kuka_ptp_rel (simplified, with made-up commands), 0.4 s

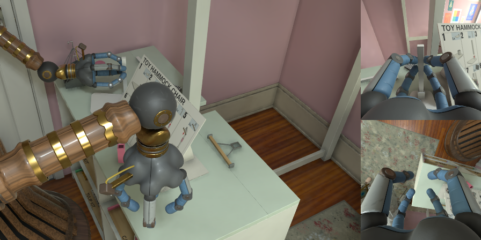R joints 72 52 -88 107 53 -102 -59, 600 -381 331, 0 0 -100, 0 100 0, 57, tips 0 -39 179, 38 0 178, 0 38 178, -38 0 178. L joints -26 -41 15 89 36 43 118, 414 393 167, 99 17 0, 12 -70 70, 22, tips 0 21 177, 20 -2 177, 1 -21 176, -20 1 177. Torso joints 614. Base. Camera 645 -913 1038, 1 76 -65, 100 3 5

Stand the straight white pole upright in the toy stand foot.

L: PTP_REL {A1 -1.08, A2 1.86, A3 0.14, A4 -4.40, A5 -0.65, A6 2.38, A7 1.22}
L: GRIP(7.1)
